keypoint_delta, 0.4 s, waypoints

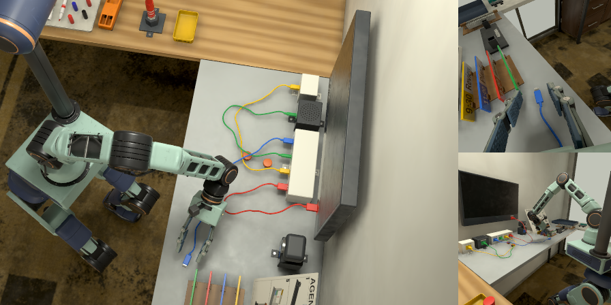R -70 1659 345, -33 66 -68, -90 0 44, 56. Base. Camera 1721, 3 93 37, 100 -3 0

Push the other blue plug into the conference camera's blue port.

R496511501493499505517499490
